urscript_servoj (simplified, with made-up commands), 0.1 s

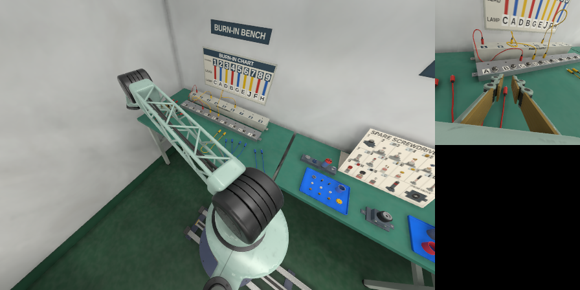R joints 14 81 52 -61 81 -47, 892 -512 873, -40 -79 -46, -89 45 0, 26. Torso joints 224. Base. Camera 23 147 1648, 36 -52 -78, -82 -57 0
servoj([0.2405, 1.4088, 0.9009, -1.0677, 1.4059, -0.8233])
rq_move(218)
set_torso([0.224])
set_base([0.000, 0.000, 0.0000])

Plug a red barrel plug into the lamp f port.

servoj([0.2417, 1.4185, 0.8946, -1.0667, 1.4013, -0.8213])
